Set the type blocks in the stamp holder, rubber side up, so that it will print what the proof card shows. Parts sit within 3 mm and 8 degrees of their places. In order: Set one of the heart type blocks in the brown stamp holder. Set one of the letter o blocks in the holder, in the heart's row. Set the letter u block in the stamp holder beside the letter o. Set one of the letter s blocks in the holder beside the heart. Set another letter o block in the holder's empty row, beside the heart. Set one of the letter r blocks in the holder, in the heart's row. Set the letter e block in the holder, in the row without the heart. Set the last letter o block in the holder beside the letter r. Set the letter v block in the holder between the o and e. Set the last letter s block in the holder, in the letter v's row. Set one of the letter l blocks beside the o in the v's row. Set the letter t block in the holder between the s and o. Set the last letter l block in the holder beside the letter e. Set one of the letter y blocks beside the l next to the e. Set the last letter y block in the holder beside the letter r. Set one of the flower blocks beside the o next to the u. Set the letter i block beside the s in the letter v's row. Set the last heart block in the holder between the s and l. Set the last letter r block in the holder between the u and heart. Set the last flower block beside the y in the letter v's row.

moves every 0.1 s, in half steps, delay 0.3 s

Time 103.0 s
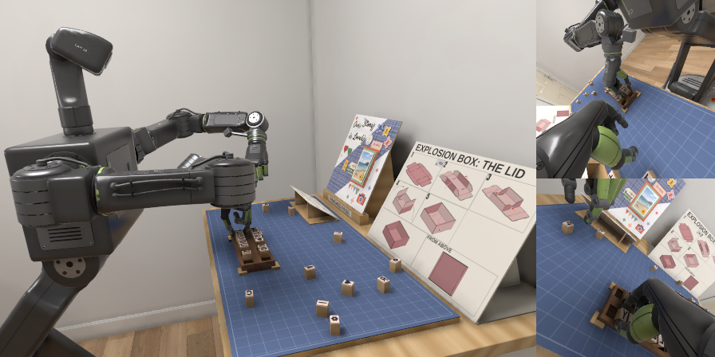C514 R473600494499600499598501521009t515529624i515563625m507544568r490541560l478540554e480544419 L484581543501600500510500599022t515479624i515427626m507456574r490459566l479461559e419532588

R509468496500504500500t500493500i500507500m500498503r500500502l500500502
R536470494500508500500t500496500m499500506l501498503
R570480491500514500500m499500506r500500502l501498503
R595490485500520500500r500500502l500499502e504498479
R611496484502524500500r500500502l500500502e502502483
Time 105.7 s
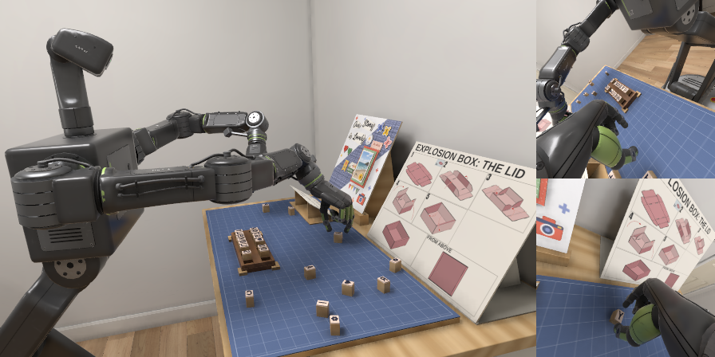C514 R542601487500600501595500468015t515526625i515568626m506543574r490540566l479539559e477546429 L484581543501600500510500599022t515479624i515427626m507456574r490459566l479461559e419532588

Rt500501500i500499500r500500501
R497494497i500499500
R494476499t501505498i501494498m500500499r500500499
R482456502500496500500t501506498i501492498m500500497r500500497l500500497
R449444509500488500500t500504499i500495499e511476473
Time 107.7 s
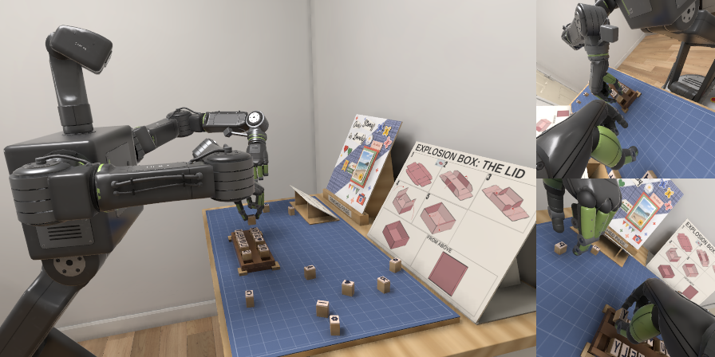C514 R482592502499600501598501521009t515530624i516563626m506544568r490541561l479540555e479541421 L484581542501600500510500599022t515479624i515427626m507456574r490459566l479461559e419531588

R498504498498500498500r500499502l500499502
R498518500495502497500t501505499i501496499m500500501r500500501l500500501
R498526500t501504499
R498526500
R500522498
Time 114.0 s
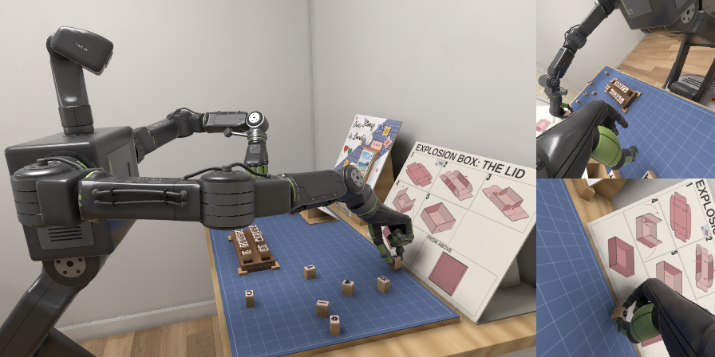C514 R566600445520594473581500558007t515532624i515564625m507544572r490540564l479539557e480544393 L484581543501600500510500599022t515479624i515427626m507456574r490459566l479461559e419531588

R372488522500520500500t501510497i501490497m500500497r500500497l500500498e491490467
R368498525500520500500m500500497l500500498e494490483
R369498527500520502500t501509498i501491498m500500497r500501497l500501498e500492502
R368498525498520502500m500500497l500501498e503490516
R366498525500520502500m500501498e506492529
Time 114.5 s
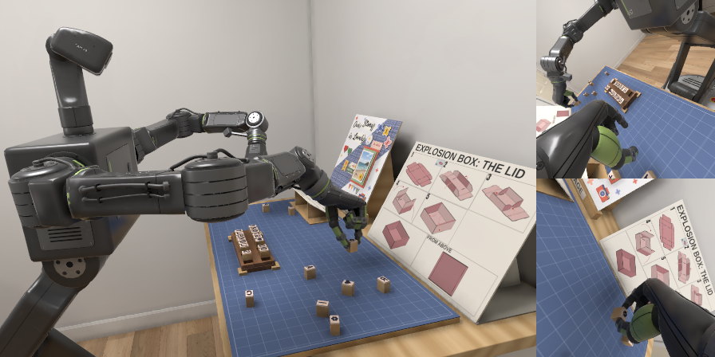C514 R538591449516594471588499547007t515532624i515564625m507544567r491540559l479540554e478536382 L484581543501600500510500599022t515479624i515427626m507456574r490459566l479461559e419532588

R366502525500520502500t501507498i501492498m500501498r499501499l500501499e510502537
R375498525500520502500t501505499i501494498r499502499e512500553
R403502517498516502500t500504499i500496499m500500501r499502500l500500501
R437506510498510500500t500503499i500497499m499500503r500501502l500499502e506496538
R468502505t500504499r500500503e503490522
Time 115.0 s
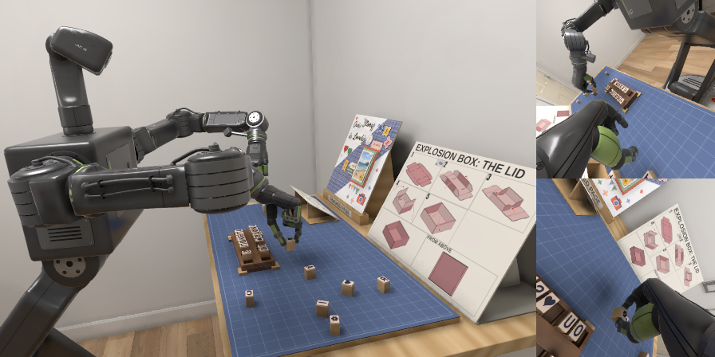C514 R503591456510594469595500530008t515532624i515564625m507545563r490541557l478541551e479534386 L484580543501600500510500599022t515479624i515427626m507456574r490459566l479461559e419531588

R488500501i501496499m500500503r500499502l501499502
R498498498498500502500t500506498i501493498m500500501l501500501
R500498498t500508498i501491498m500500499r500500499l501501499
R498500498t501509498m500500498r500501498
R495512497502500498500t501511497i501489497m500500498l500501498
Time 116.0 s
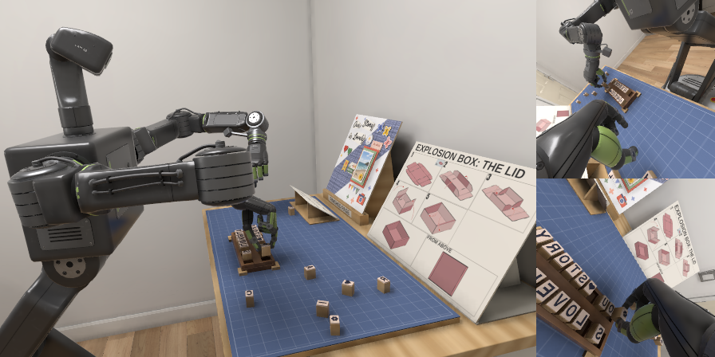C514 R491596458510594467597498525008t515532624i515564625m506545563r490543557l478542552e480534394 L484581543501600500510500599022t515479624i515427626m507456574r490459566l479461559e419532588

R498510498i501495499r500499501l500500501
Rt500507498i501494498
Rt500508498i501492498
Rt501508498r500501499l500500499
Rt501506499i501494499m500500499l500500499
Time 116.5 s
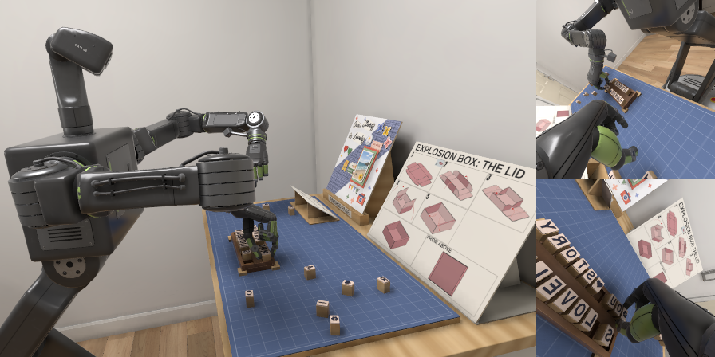C514 R491600458510594467597498525008t515531624i515564625m507544564r490542557l478542552e481537395 L484581543501600500510500599022t515479624i515427626m507456574r490459566l479461559e419532588

R500498498t500502500i500498500m500500499r500500499
R500494498t500499500i500501500m500500501r500499501l500500501
R500488498t500497500i500503500m500500501
R499480496t500495500i500505500
R502470489502502500500t500491500i500508500m500499504r500498503l501499503
R509466476504508501500t500493500i500505500m500500506r500497504
R525474445511516502500m500500506r500499506l501498505
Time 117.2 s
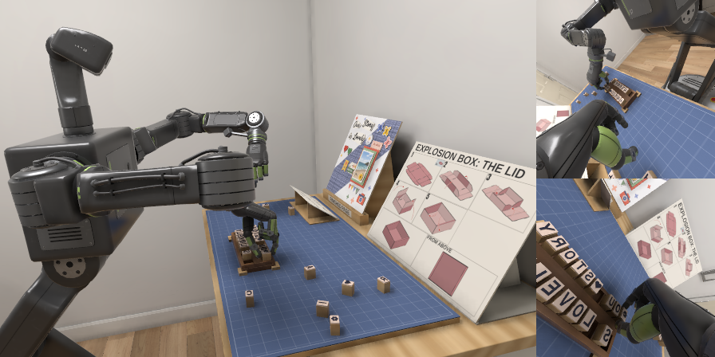C514 R492599458510594467597498525011t515529624i515566625m507544564r490542558l478542552e480536394 L484581543501600500510500599022t515479624i515427626m507456574r490459566l479461559e419532588

R541488415515524503500m500500506
R553496396519532504500r500501503l500499504
R558498389521534504500r500500502l500500502
R557498385523534501500m500500501r500500502
R555498386522534499500
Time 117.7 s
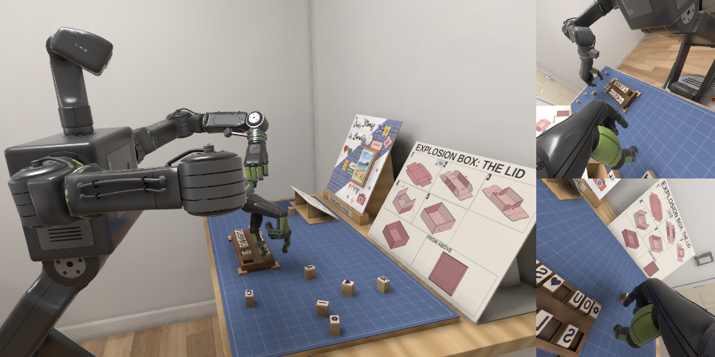C514 R498593445504597474599498511022t515522624i515572625m507544572r490540564l479539558e477534381 L484581543501600500510500599022t515479624i515427626m507456574r490459566l479461559e419532588

R554498390522534497500
R549500397520532498500
R536512421514526497500
R522522450508516498500
R509516477504508499500
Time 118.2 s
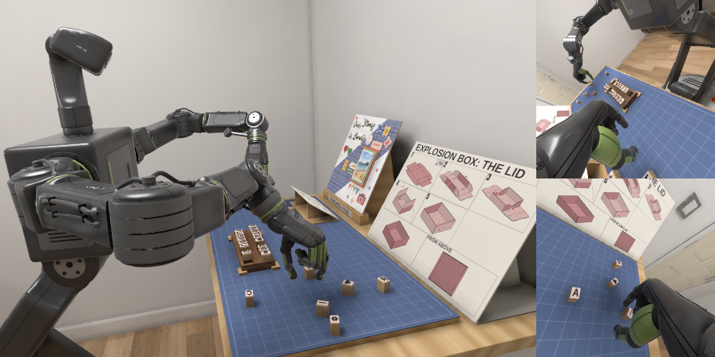C514 R514593416499600495598500478022t515521624i515572625m507543574r490540566l478539559e463537354 L484581542501600500510500599022t515479624i515427626m507456574r490459566l479461559e419532588

R503506493m500500501
R498498500500500498500
hold
hold
R500512500t500505500i500496500
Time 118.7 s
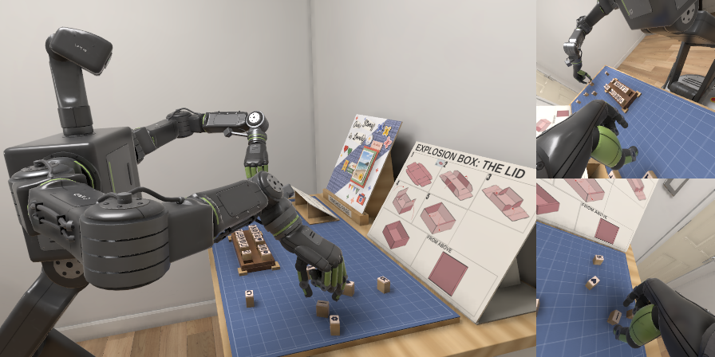C514 R519597407499600501595501468022t515521624i515572625m507543574r490540566l478539559e457540347 L484581542501600500510500599022t515479624i515427626m507456574r490459566l479461559e419532588

R500526500
R500528500t500505500i500496500
R500522498t500505500i500495500
R498510498t500504500
Ri500495500
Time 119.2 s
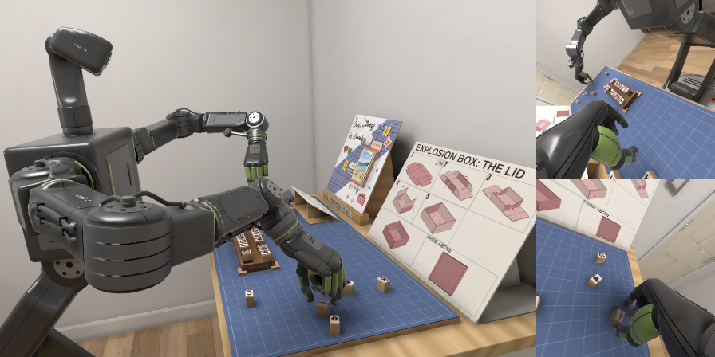C514 R519601407499600501595501468016t515525624i515569625m507543574r490540566l478539559e458541348 L484581542501600500510500599022t515479624i515427626m507456574r490459566l479461559e419532588

Rt501507498i501493498m500500499r500500499
R498494500t501515496i502486496m500500497r500500497l501500498
R495476503t502519494i503483494
R488456513500496500500t501516495i502485495m500500497r500500497l501501497
R468446540500488500500i502486496m500500497r500500497
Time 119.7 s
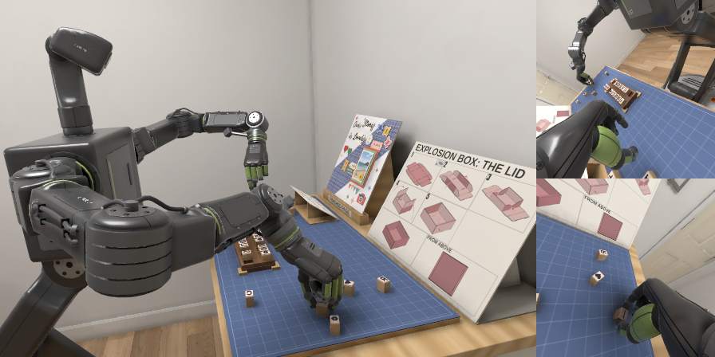C514 R519603407499600501595501468008t515530624i516564625m507543574r490540565l478539559e458542348 L484581542501600500510500599022t515479624i515427626m507456574r490459566l479461559e419532588

R444448570500478500500t501513496i501487496m500500497l500500498
R428466591500472500500t501512497i501488497m500500497r500500497l500500498
R420488601500468500500t501510497i501489497m500500497l500500498
R419498606500466500500t501509498i502491498m500500497r500500497l500501498
R419500606500466500500t501507498i501493498m500500497l500501498
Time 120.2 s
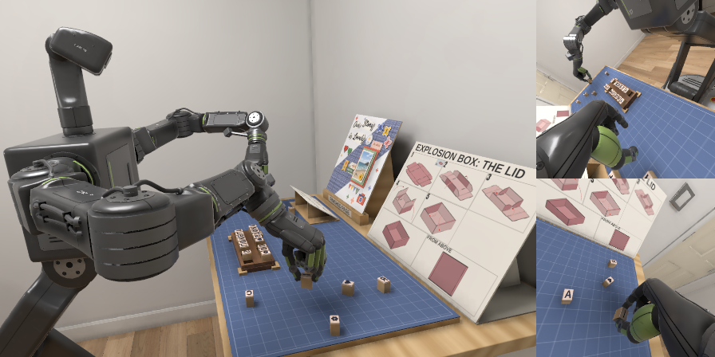C514 R510592418500600501598501479007t515532624i515564625m507544569r490540561l479540555e459538349 L484581542501600500510500599022t515479624i515427626m507456574r490459566l479461559e419532588

R418500604500468502500t501505499i501495499m500500497r499501498l500501498e548494571
R421500597500468502500t500503499i500496499m500501499
R439500575500476500500i500497499m500501501r500502501l500500501
R459502548502484500500t500502499m499500503r500501502
R480502521r500500503l501499502
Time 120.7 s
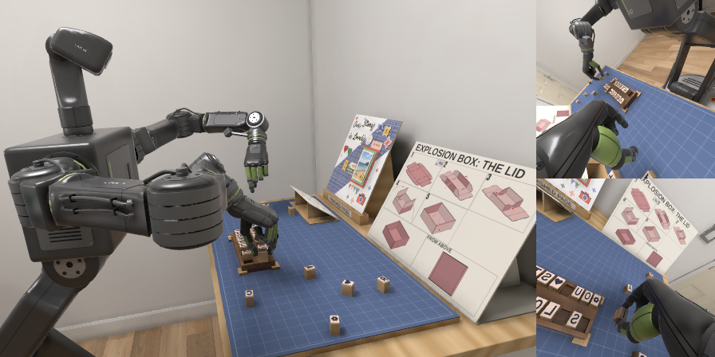C514 R488592446499600500600501510008t515531624i515564625m507544564r490541557l478541552e471537365 L484581542501600500510500599022t515479624i515427626m507456574r490459566l479461559e419532588

R493500504t501506499i501494499
R497498497500500502500t501510497i502490497m500500499r500500499
Rt501512497i502488497m500501498r500501498l500501498
R500498498t501510497i502489497r500501497
Ri501490497m500501498
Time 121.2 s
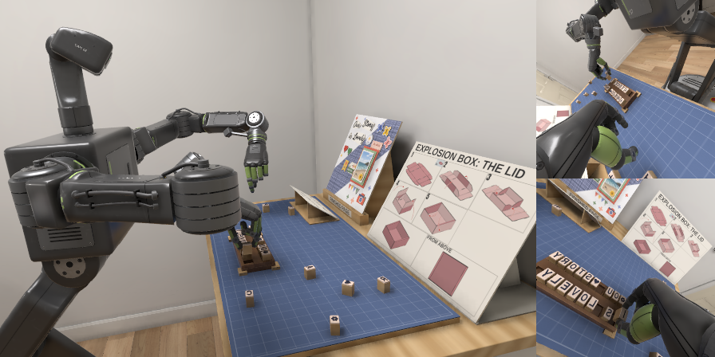C514 R481592455499600500598501520008t515531624i515564625m506544567r490541560l479540554e476537376 L484581542501600500510500599022t515479624i515427626m507456574r490459566l479461559e419532588

Rm500501498r500501498l500500499
R500498498t501509498i501491497
hold
R500498498
Rl500501499
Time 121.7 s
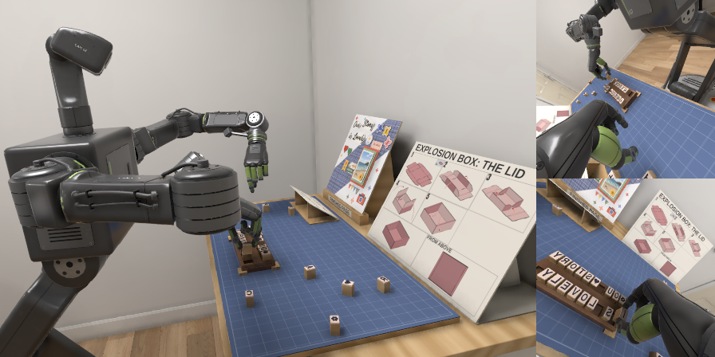C514 R481592455498600500598501520008t515531624i515563625m506545563r490542557l478541552e476537375 L484581543501600500510500599022t515479624i515427626m507456574r490459566l479461559e419532588

hold
hold
R497512497500500498500
R497524495498502498500
R497528497498502498500
R498524498
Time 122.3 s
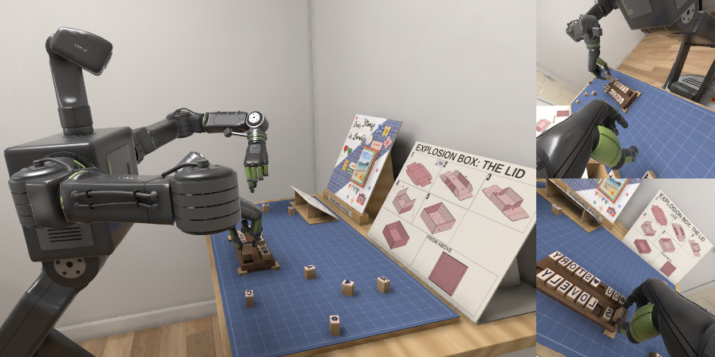C514 R481592455499600500598501520009t515531624i516563625m506545563r490543556l478542551e476537375 L484581543501600500510500599022t515479624i515427626m507456574r490459566l479461559e419532588

R498520498
R497516497
R500508498
R500502498
hold
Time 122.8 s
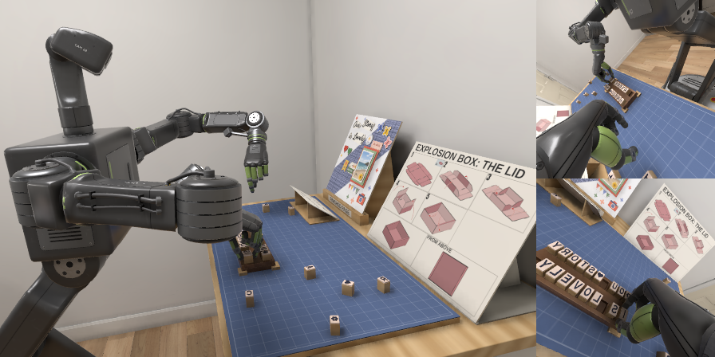C514 R481599455499600499598501519009t515531624i516563625m506545563r490543556l478542551e476541376 L484581543501600500510500599022t515479624i515427626m507456574r490459566l479461559e419532588

hold
Rt500505499i500496499
R500496498t500499500i500499500
R498488498t500498500i500502500
R499480496t500496500i500504500
R507470492500504500500t500492500i500508500m500500502r500499502l500499501
R521464483500510500500m500498506r500498504l501497503
R552474466502520500500m500498507r500499503l501498506
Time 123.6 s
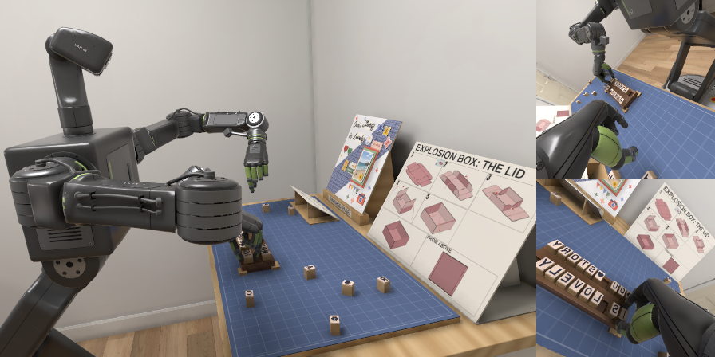C514 R481599455499600499598501519011t515529624i515564625m506545563r490543556l478542551e476542376 L484581543501600500510500599022t515479624i515427626m507456574r490459566l479461559e419532588

R583488447502532500500m500499508r500499507l501498505
R600498435500540500500r500499505l500500502
R608498431500544500500r500499505l500500502
R610498431502544500500m500500502
R610498431502544500500l501499502
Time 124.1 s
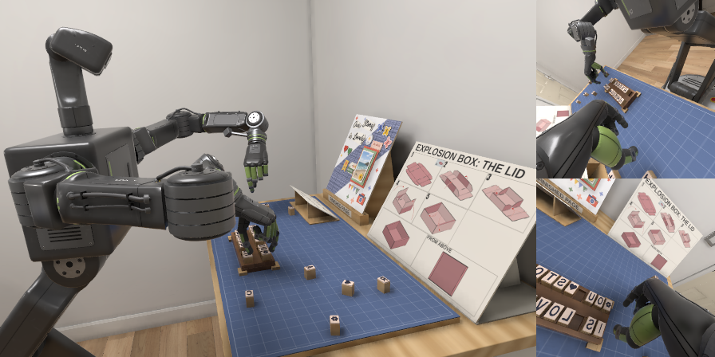C514 R492593448499600500600501504021t515521624i515572625m506543570r490541561l479539556e474538371 L484581543501600500510500599022t515479624i515427626m507456574r490459566l479461559e419532588

R608498431500544498500l500500502
R601500437500540498500l500500502
R575514451500530498500
R546524467500520498500
R521516485500510498500
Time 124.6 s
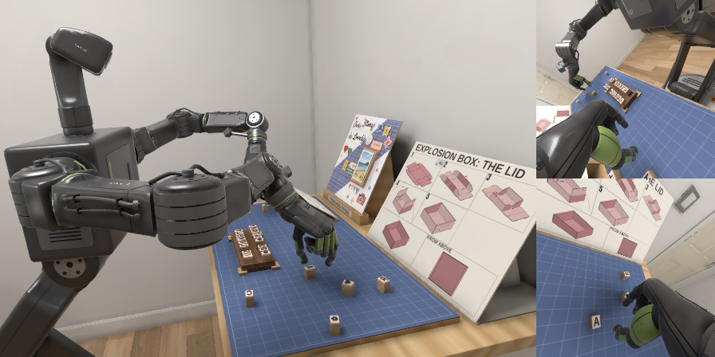C514 R523593430499600501593501463022t515521624i516572625m506543574r490540566l479539558e472538367 L484581542501600500510500599022t515479624i515427626m507456574r490459566l479461559e419532588

R505504497
hold
hold
hold
hold
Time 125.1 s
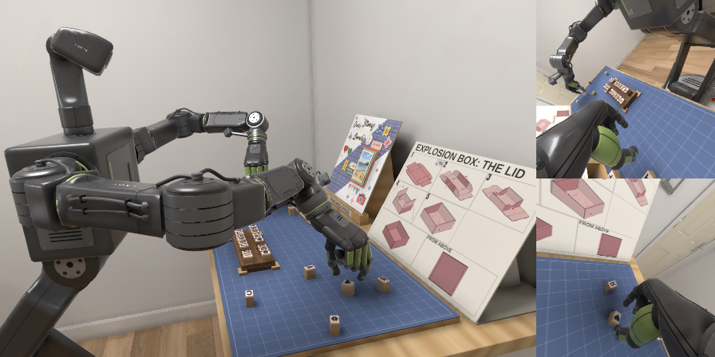C514 R535597423499600501586501448022t515521624i516572625m506543574r490540566l478539560e473540370 L484581542501600500510500599022t515479624i515427626m507456574r490459566l479461559e419532588

R498512498t500505500i499491500
R498526498
R498528498t500505500i500496500
R498520498t500504500i500497500
R498510498t500504500i500498500
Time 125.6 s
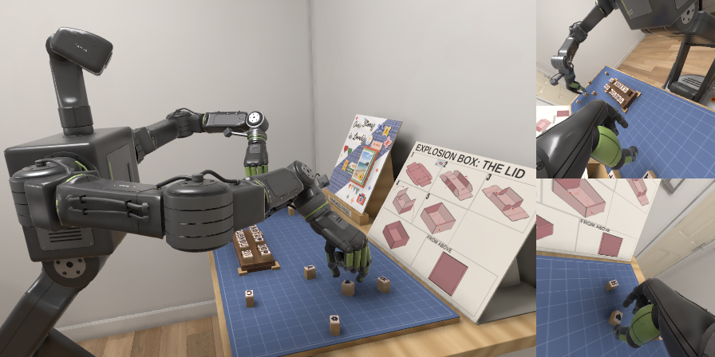C514 R535599423500600501586501449018t515523624i515568625m506543574r490540566l478539560e473541370 L484581543501600500510500599022t515479624i515427626m507456574r490459566l479461559e419532588

R500502498t500503499i500496499
Rt501512497i502488497m500500498r500500498l501500498
R498494498t501515495i502484495m500500497r500500497
R494476501502504500500t502517495i503484495m500500497l501500497
R487456507502512500500t501515495m500500497r500500497l501500497
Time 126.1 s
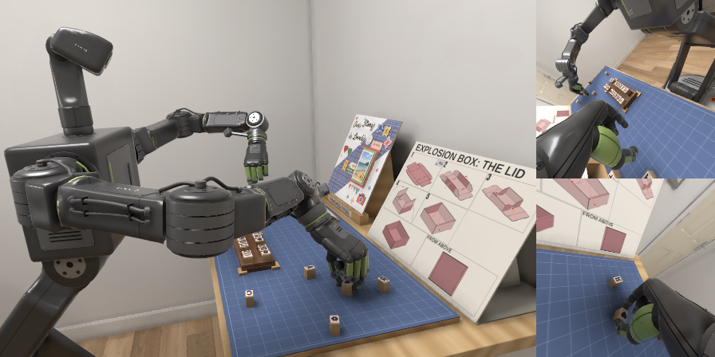C514 R535603423500600501586501449010t515529624i515563625m506543574r490540566l478539560e474543370 L484581542501600500510500599022t515479624i515427626m507456574r490459566l479461559e419532588

R466446522500538500500t501514496i502486495m500500497r500500497
R443448541500566502500t501512497i501487496m500500497r500500497l500500498e528466570 Le502502500
R428466557500586502500t501511497i501488496m500500497r500500497l500500498e529448594
R420486563498598500500t501510497i502489497m500500497l500500498e524440611 Le502496500
R415494562498604500500t501509498i501491498m500500497r500501497l500501498e515440614
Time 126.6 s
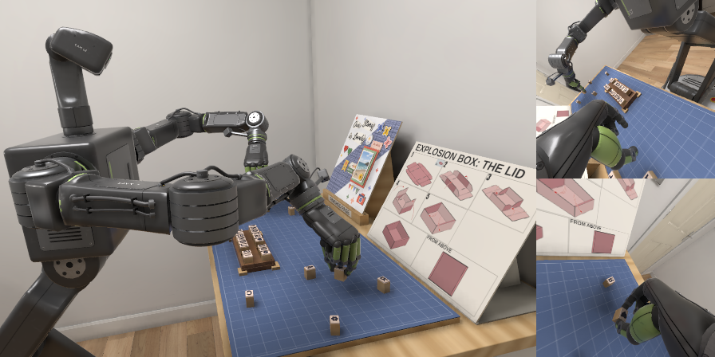C514 R530594427500600502574501433008t515530624i515562625m506544569r491540561l479539555e475540373 L484581542501600500510500599022t515479624i515427626m507456574r490459566l479461559e419532588

R415494562498604502500t501508498i501492498m500500497l500501498e503442608
R415498560500604502500t501507499i501493498m500500497e495450597
R415498560500604502500t501505499i501494498m500501498r499501499l500501499e493466579
R417498561500604502500t501504499i501496499m500501500r499502500e495490550
R417498561500604502500t500503499i500498499m500500502r499501501l500500501e501510524
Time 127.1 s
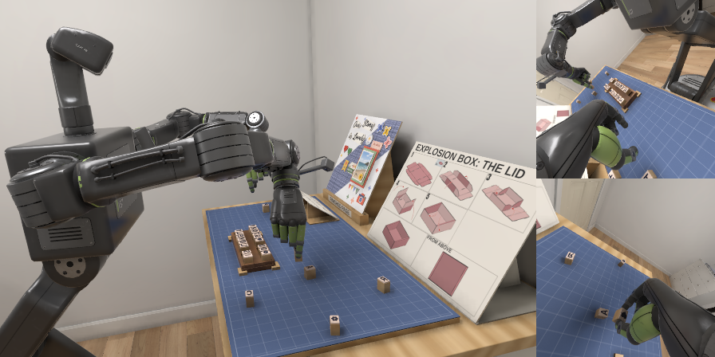C514 R509592443500600501491501400008t515530624i515562625m507544565r491541557l479540552e480526400 L484581543501600500510500599022t515479624i515427626m507456574r490459566l479461559e419531588

R417500559500602502500m500500503r500500502l500500502e502512502
R420500556502598502500t500504499i500496499r500500502e504512483
R438500542502576502500t501507498i501493498e505514476
R459502527500550502500t501511497i502489497m500500499r500501499l500500499e502508483
R478502513500526502500i502489497m500500498r500501498
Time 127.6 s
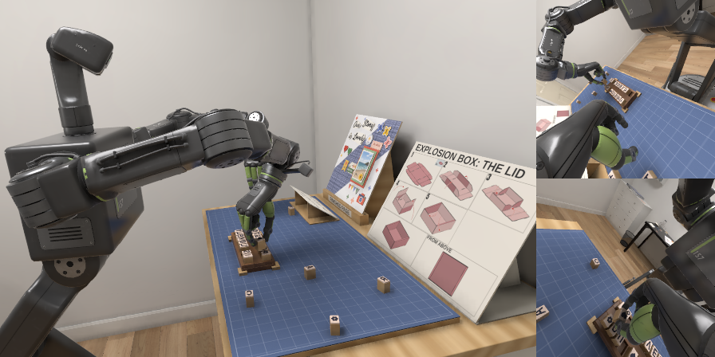C514 R487592459501600500414500449010t515529624i515563625m507544566r490541558l478541553e479522411 L484581542501600500510500599022t515479624i515427626m507456574r490459566l479461559e419531588

Rt501511497i502488496m500501497l500501498
R498498498502502500500r500501498
Ri501489497
hold
R500502498
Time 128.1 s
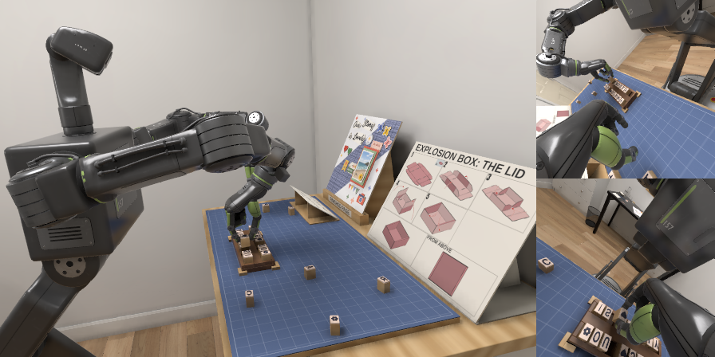C514 R479592465500600500402500480009t515530624i516562625m507545564r490543557l478541552e479523407 L484581543501600500510500599022t515479624i515427626m507456574r490459566l479461559e419531588

R500512498503502503500t501510498i502490497
R497524497503502505500t501509498i502491497
R497528497501502504500t500507499i501492498
R499524496t500506498i500494498
R498520498t500506499
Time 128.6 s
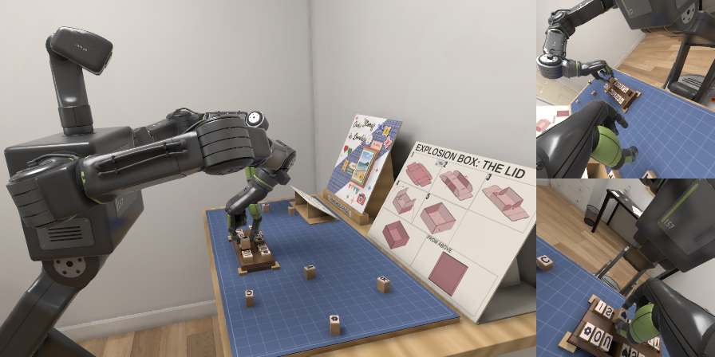C514 R479594465498600501402499481009t515530624i516562625m507545563r490543556l478542551e480524407 L484581543501600500510500599022t515479624i515427626m507456574r490459566l479461559e419531588

R498516498t501505499i501495499m500499501r500499501
R500508498m500499502l501499501
R500502498t501506499
Rt501505499r500500501
Rt500503499i500496499m500500501r500500501l500500501
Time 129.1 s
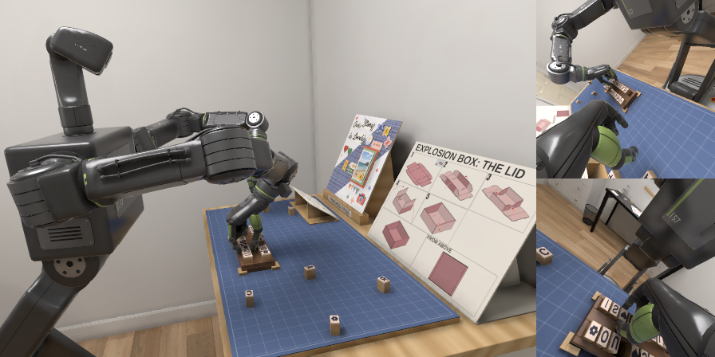C514 R479600465497600501402497481010t515529624i515562625m507545563r490543557l478542551e480529407 L484581543501600500510500599022t515479624i515427626m507456574r490459566l479461559e419531588

Rt500502499i500497499
Rt500501500i500499500
R498494498t500499500i500501500m500500499r500500499l500500499
R498488498t500497500i500503500
R499480496t500495500i500505500
R507470492500494500500t500492500i500508500m500499504r500500502l500500502
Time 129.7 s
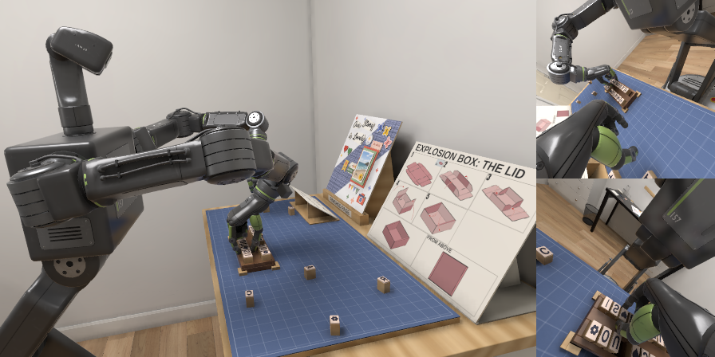C514 R479600465497600501402498481010t515529624i515564626m507544565r490542558l478541553e480529407 L484581543501600500510500599022t515479624i515427626m507456574r490459566l479461559e419531588

R517464486500486500500t500495500m500499506r500499502l501497503
R547474471500466500500m500499507r500498506l501498505
R576488455500444498500m499500506r500499505l500500503
R594496445500432498500l500500503
R604498441500426498500r500500502
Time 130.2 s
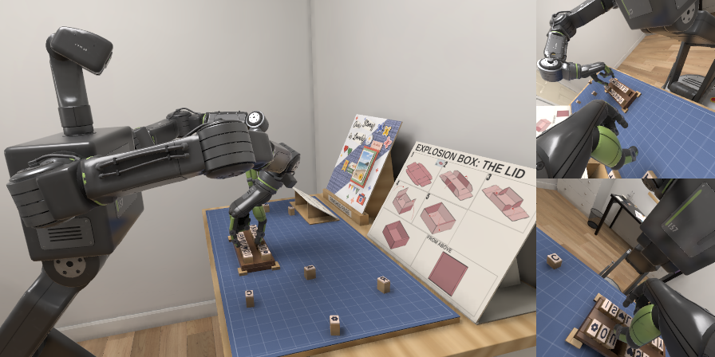C514 R483594463497600501404498473021t515522624i515572626m507543569r490541559l478539554e480526407 L484581542501600500510500599022t515479624i515427626m507456574r490459566l479461559e419531588

R605500438500424498500m500501501r500500502l501499502
R605500438500422498500l501500502
R607498436500422498500
R607498436499422496500r500500501
R607498438501422496500
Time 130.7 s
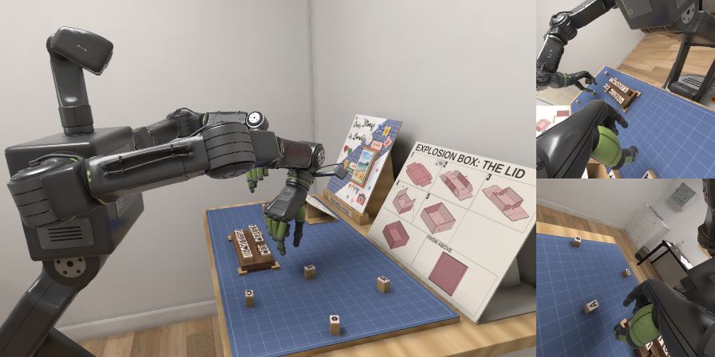C514 R510593448498600501440499420022t515522624i515573626m506543574r490540565l479539559e480528413 L484581543501600500510500599022t515479624i515427626m507456574r490459566l479461559e419531588

R609498437501424496500
R607498436501424496500
R600502441501428496500
R574512455499446496500
R547524469500466498500
